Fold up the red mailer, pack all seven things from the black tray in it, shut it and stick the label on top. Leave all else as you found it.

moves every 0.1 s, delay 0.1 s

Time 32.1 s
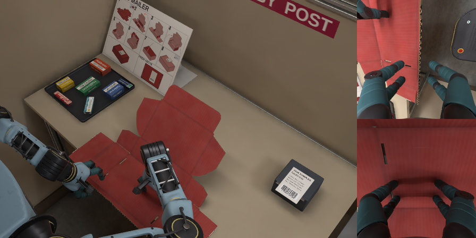C549 R483777404500600500426500568070t518457631i519543631m481543631r481457631e501706332 L430766408529591531439542433047t518532631i519469631m481469631r481532631e355725438

L476513531460506503500i500500501r500499500
R499508499t500500501 L474511533458506501500t500500501m500500501
Ri500500501 L472508534463505493500t500496499i500507499m500507499r500493499
L472504535471502486500t500499500i500501500m500501500r500499500
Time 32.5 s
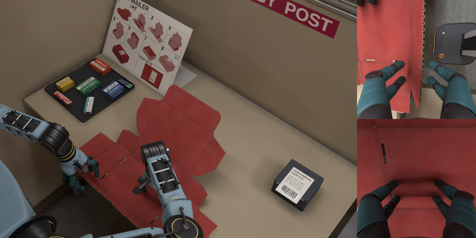C549 R483777404500600500426500568070t518457631i519543631m481543631r481457631e501706332 L423771416525597492433511427046t518531631i519469631m481469631r481531631e337714444

L482499531483500487500t500494499i500508498m500508499r500492499
L497494526492499492500t500502500i500497500m500497500r500503500
Rm500503501 L514490522
L526488520t500505501i500494501m500494501r500506501
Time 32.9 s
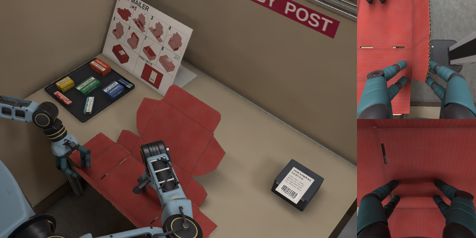C549 R483777404500600500426500567070t518456631i519542631m481544631r481456631e501706332 L416771426536587466432500427037t518527631i519474630m481474630r481526631e323703444

Rm500501501 L535488516
L540490508t500503500i500496500m500496500r500504500
Ri500501500 L540493497
Rm500501500r500502500 L537496488t500503500i500497500m500497500r500503500
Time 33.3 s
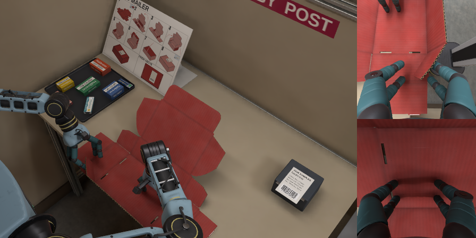C549 R483777404500600500426500567070t518457631i519542631m481545631r481456631e501706332 L427767432537586465432500427049t518534631i519468631m481468631r481532631e332708446

Ri500499500 L530499480
Rt500505500i500493500m500494500r500507500 L523502479t501502500i500497500m500497500r500503500
Rt500507500i500490500m500490500r500510500 L514502484t501502500
Rt500506500i500491500m500491500 L505501494
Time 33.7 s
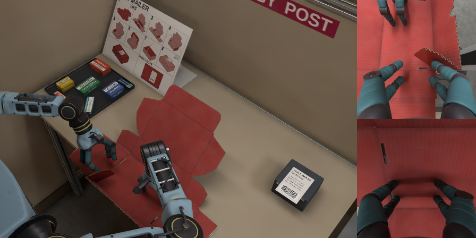C549 R483777404500600500426500567070t518457631i519542631m481545631r481457631e501706332 L438767427536587466432500427055t518537631i519465631m481465631r481534631e342713446

Ri500493500m500492500r500507500 L494499509
Rt500503500i500496500m500494500r500504500 L482498522i500501500m500501500r500499500
Rt500501500i500497500m500496500r500502500 L464502531t500495499i500508499m500508499r500492499
Ri500498500m500497500 L453505538501500501500t500488498i500518497m500518497r500482497e462475500
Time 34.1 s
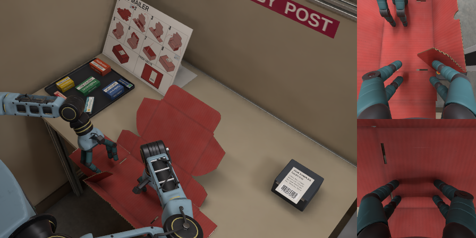C549 R483777404500600500426500567067t519459631i519542631m481542631r481459631e501706332 L437766428537587466432500427058t519538631i519464631m481464631r481536631e341712446

Ri500499500m500498500r500501500 L470505552503500504500t500479496i500530492m500530492r500470492
Rt500500501 L497503568505500506500t500478494i500531489m500531489r500469489
Rr500500501 L520501578507500508500t500504501i500491502m500491502r500509502
Rm500499500 L527502577508500508500t500510504i500481506m500482506r500519506
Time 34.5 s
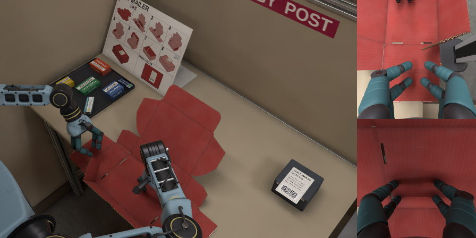C549 R483777404500600500426500567067t518458631i519541630m481542631r481459631e500706332 L426768446534588468432500427013t519519628i519490625m481489625r481510625e334707447

Ri500500501m500499501 L527510562508500509500m500479507
L525519542508500508500
Rr500499500 L521518519507500506500
L518510501
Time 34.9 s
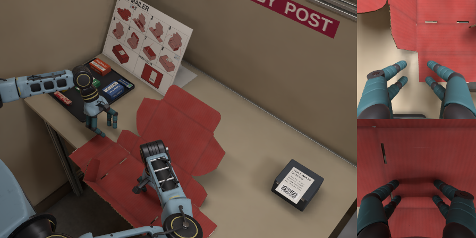C549 R483777404500600499426501567067t519458631i519541631m481542631r481459631e500706332 L435772470525593475432499427040t519528631i519472631m481473631r481528631e354709450

Rt500499500 L522502485
L527499475
Ri500501500 L526496471499499498500
L517492471497500496500t500502500i500498500m500498500r500502500
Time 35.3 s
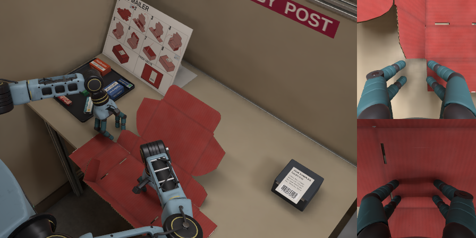C549 R483777404500600500426500567067t519458631i519541631m481542631r481459631e500706332 L442774467523595479432500427041t519529632i519471631m481471631r481529631e361710449

L503487472494500493500e484500501
L492483471492500492500t500503500i500497500m500497500r500503500
L491484465491500491500
L496487461491500491500t500503500i500498500m500497500r500503500
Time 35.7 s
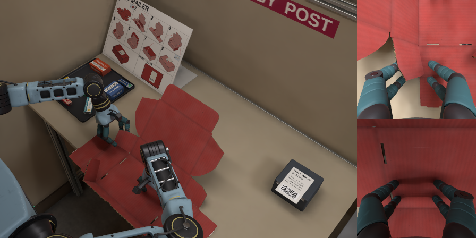C549 R483777404500600500426500567067t519458631i519541631m481542631r481459631e501705332 L445770457529592474432501427046t519530632i519468631m481470631r481531631e357711449

L507491461
L516495465496501497500t500503500i500498500m500497500r500503500
L523499471
L523503478t500503500i500497500m500496500r500503500
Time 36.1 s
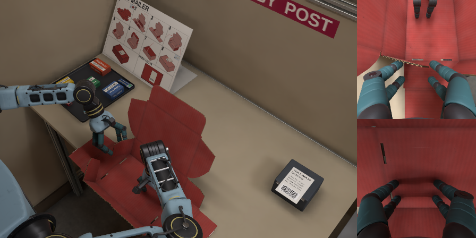C549 R483777404500600500426500567067t519458631i519541631m481542631r481459631e501706332 L446766444537587467432500426052t519533631i519465631m481467631r481533631e351713448

L516503486i500498499m500497500
L506502494
L491498505
L478497516t500501500i500498500m500499500r500501500
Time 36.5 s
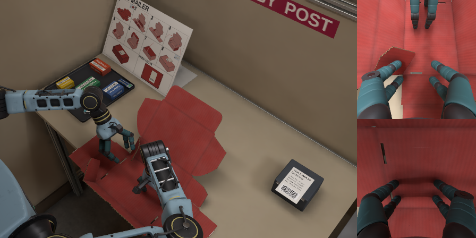C549 R483777404500600500426500567067t519458631i519541631m481542631r481459631e500706332 L452767438536587466432500427057t519536631i519463631m481464631r481536631e356714447

L467501533
L465508544500500500500r500501500
L475508536i500500501
L488505519
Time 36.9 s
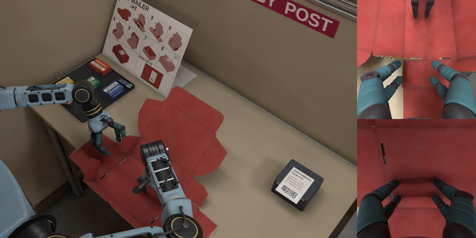C549 R483777404500600500426500567067t519458631i519541631m481542631r481459631e500706332 L442767448537586466432500427059t519537631i519462631m481463631r481536631e348712447

Li500502500
L500500500
Li500501500
R501504497m500500501 L497499496500500500500t500505500i500495500m500495500r500506500
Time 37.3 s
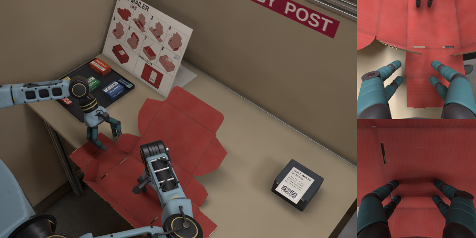C549 R483777404500600500426500567067t519458631i519541631m481542631r481459631e500706332 L439768453537586466432500427058t519537631i519463631m481463631r481536631e347712448

R501482498500501500500t500494501i500506501m500505501r500494501 L480499482497500497500
R499459497500505500500t500486501i500516501m500515501r500484501 L461498467496502495500i500496500r500504500e451488494
R493449493500520500500t500480500i500521500m500520500r500479500e510482495 L450498464501513495500r500502500e450482494
R485458486499535500500t500484499m500517499r500483499e507488494 L450499472509526496500i500501500m500501500r500499500
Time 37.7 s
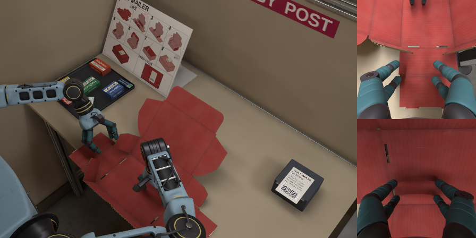C549 R484772404500600500427500569078t519452632i519547632m481547632r481453632e502704331 L433768448539585464432500427066t519541632i519459631m481459631r481541631e338710447

R483470483499546500500i500510499e505494492 L455502484516538498500t500496500i500507500m500507500r500493500
R483476483499550500500 L459505491520544500500t500497500i500503500m500502500r500497500
R482480480499551501500 L461505494522547501500t500494499i500509499m500509499r500491499
R479484476498551501500i500501500r500499500 L460505493523547501500t500499500i500499500m500499500r500501500
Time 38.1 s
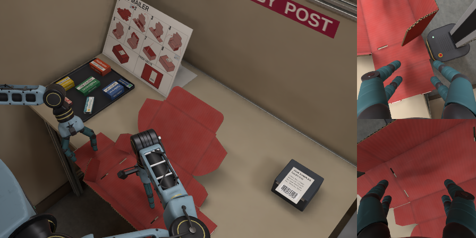C549 R478759399500600500468500595110t519437631i519563631m481563631r481437631e504700328 L416769441529589465410513459061t519539631i519462631m481462631r481538631e327704446

R476491470496550501500 L459507491524547502500i500499500m500499500r500501500
R474495467495550502500 L459510488525546504500
R474498466494550502500e500508486 L460514486527545505500
R476499467494547502500 L463515485526542506500
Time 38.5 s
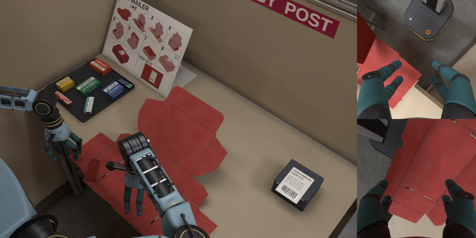C549 R470755390498600497529504596112t519436631i519564631m481564631r481436631e504703323 L401772439512598482403515519059t519538631i519463631m481463631r481537631e321698444

R484500477496533502500 L475510489518529504500
L487505494509515503500
R497500496
hold
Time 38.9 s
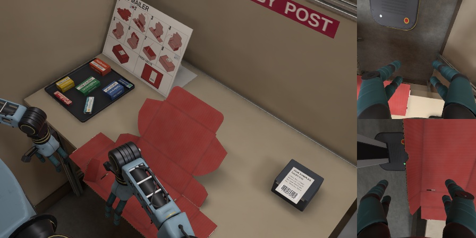C549 R463754382494600494567508573112t519436631i519564631m481564631r481436631e504705319 L391776436504600503418501557059t519538631i519462631m481462631r481537631e317696443

L500500499500500500500
R500500499
hold
hold
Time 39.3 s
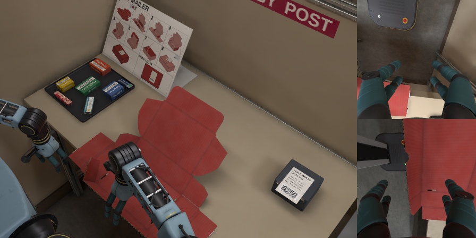C549 R463755382493600494568509573112t519436631i519564631m481564631r481436631e504705319 L391776436504600504418501557059t519538631i519462631m481462631r481537631e317696443

hold
hold
R500500498
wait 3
L499500498
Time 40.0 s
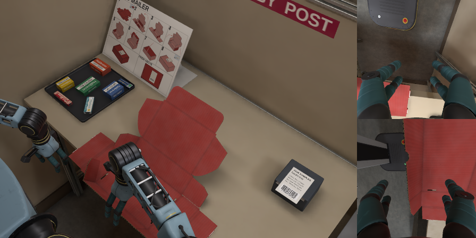C549 R463755381493600494567509573112t519436631i519564631m481564631r481436631e504705319 L391776436504600504418501557059t519538631i519462631m481462631r481537631e317696443

hold
Re499495500 Le502496500
Re498490500 L500500499e504493500
Re498487499 Le505491500
Re498488499 L500500499e504492500
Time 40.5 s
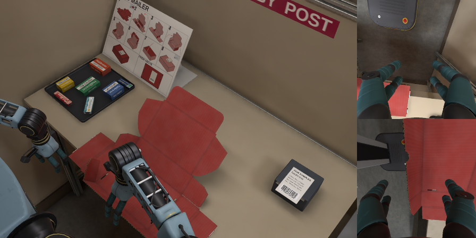C549 R463755382493600493567509573112t519436631i519564631m481564631r481436631e504704318 L391776436504600504418501557059t519538631i519462631m481462631r481537631e318695443

Re498491499 Le503493500
R500499499
hold
hold
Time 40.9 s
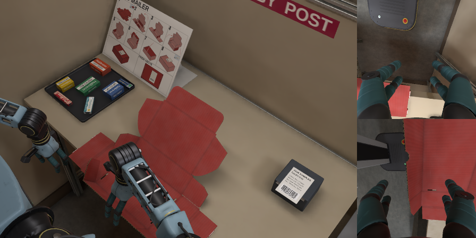C549 R463755382493600493567509573112t519436631i519564631m481564631r481436631e504700318 L391776436503600503418501557059t519538631i519462631m481462631r481537631e319692443

R500515499 L498512499510504493500
R500531500500501499500 L497525499520509486500
R501542500 L497531497527511480500
R502542501i500499500m500499500r500501500 L499528497528510477500
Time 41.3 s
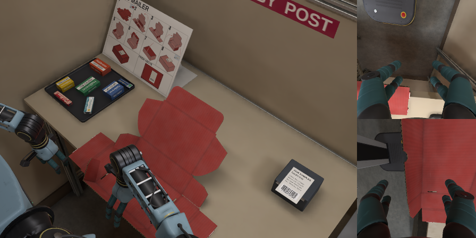C549 R463759382494600493568509573112t519436631i519564631m481564631r481436631e503702318 L391780437510599513420500561059t519538631i519462631m481462631r481537631e317693441

R503537502t500504501i500493502m500493502r500507502 L501521499529506476500
R504531504t500504500i500496500m500496500r500504500 L504516500529503475500
R504523504t500507502i500490503m500490503r500510503 L505513502529501474500
R504516503t500502499i500498499m500498499r500502499 L506511502527501475500
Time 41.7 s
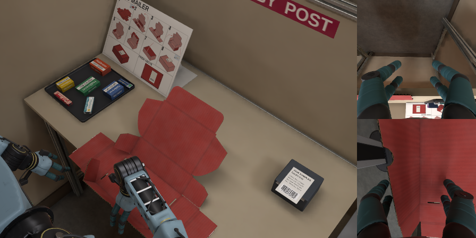C549 R464772382494600493568509573107t519438632i519561632m481561632r481439632e500707318 L391788438535585540426499567059t519538631i519462631m481462631r481537631e314698436

R503509502t500501500i500499500m500498500r500501500 L508507505519501482500
R502507501t500506501i500491501m500491501r500509501 L511502508
R503506502t500507501m500491501 L513499514
R504506503t500505501i500494501m500493501r500507501 L514498515
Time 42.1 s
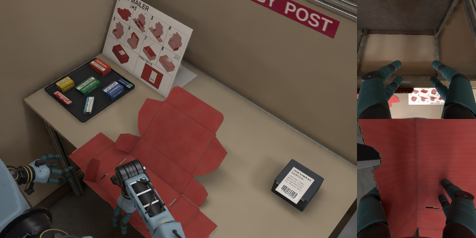C549 R465776384495600495568507573097t519443632i519556632m481555632r481444632e499707319 L395791440555558560426500568059t519538631i519462631m481462631r481537631e315707431

R504506503t500502500i500495501 L510498511
R503507502
R503507502
R504507503 L501497500
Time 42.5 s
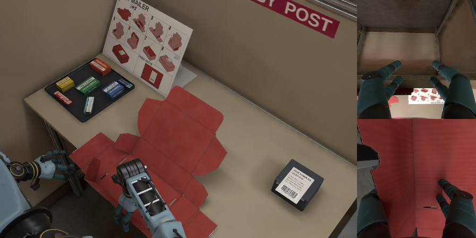C549 R466776385495600495568507573089t519446632i519551633m481551633r481448633e499707319 L398790444555557561426500568059t519538631i519462631m481462631r481537631e316707431

R504507503 L500483501499500499500
R505508504 L500467501496501499500i500499500m500499500r500501500
R505508504 L501457502487501499500
R505508504 L504455500477502500500t500503500i500497500m500496500r500504500
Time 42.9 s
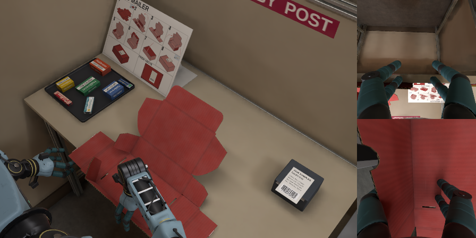C549 R466776385495600495568507573086t519446632i519548633m481548633r481447633e499707320 L398785444556558560426501568060t519538631i519462631m481462631r481538631e314703433

R505509504 L508454498470503500500i500497500r500503500
R505509504 L514451493469504501500t500505500i500495500m500493500r500505500
R504508503 L523450485471505503500
R504508502 L531451477474506504500t500504500i500495500m500495500r500505500
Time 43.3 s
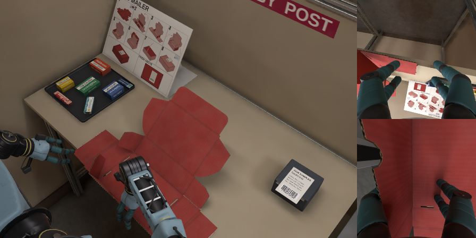C549 R468776387496600495569507572084t519447632i519547633m481546633r481448633e499707320 L399769443556574537428521566065t519541631i519459631m481459631r481541631e309683438

R505509503 L538458471477508507500m500498500
R505509503 L542465468479508509500t500501500i500499500m500501500r500501500
L544474466482509512500m500501500e537541518
L544482465485509513500
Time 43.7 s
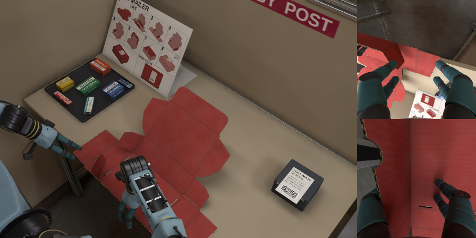C549 R468776387496600495569506572080t519447632i519544633m481546633r481448633e499707321 L410754433552585511430534563073t519545632i519455631m481455631r481545631e312682440

L542490467487509513500
L538498470488507512500t500501500i500498500m500498500r500502500
L531505475489506510500
L524511481491505508500
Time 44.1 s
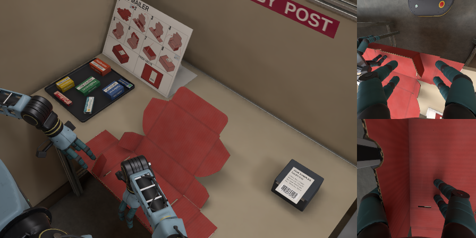C549 R469776388496600496569506573079t519447632i519542633m481545633r481448633e499707321 L424750421538592491431534564073t519545632i519456631m481455631r481544631e330698446

L518515487493503506500
L514517490495502505500i500502500m500501500r500499500
L510516493496502504500i500501500r500499500
L507514496496502503500
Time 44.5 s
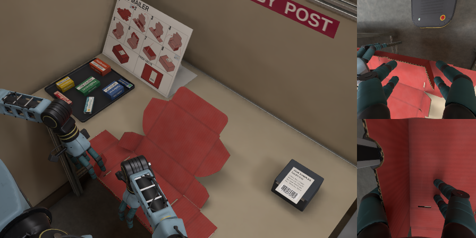C549 R469776388496600496568506573078t519447633i519542633m481545633r481449633e499707321 L431754414528594481431534564075t519545632i519454631m481454631r481546631e342706446

L504509499i500499500
hold
hold
hold
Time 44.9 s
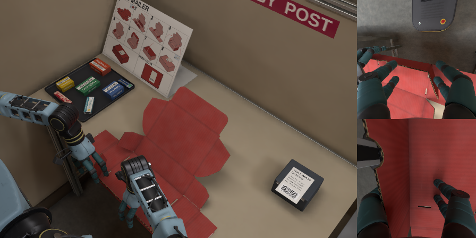C549 R469776388496600496568506573078t519447633i519542633m481545633r481449633e499707321 L432758413526594477431534564075t519545632i519455631m481455631r481545631e345708445

hold
hold
L503501502
hold
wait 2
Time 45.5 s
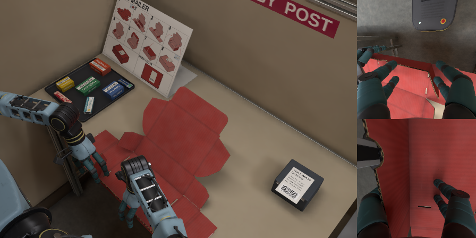C549 R469776388496600496568506573078t519447633i519542633m481545633r481449633e499707321 L433758413526594477431534564075t519545632i519454631m481455631r481545631e345708445

R501508500i500506500m500502500 L491497509
R500507499i500502500m500501500r500501500 L481494517500500501500i500501500
Ri500499500m500499500r500501500 L474494523t500497500i500507500m500506500r500494500
Rt500498499i500505498m500504498r500497499 L472496523501499502500t500498500i500502500m500502500r500498500
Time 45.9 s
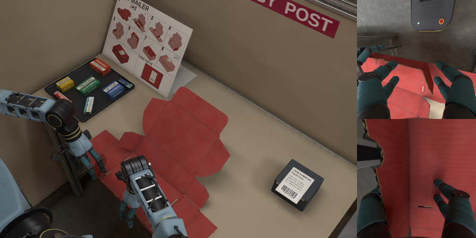C549 R469776388496600496568506573078t519447633i519542633m481545633r481449633e499707321 L429757417525594477431534564075t519545632i519455631m481455631r481545631e341706446

Rt500502500i500498499m500497499r500505500 L471501521503498504500t500496500i500508500m500508500r500492500
L470506520506498506500t500498500i500501500m500501500r500499500
Rt500505500i500496499m500495500r500508500 L470510519506498507500t500497500i500505500m500505500r500495500
Ri500496500 L469511519507497507500t500501500i500499500m500500499r500500499
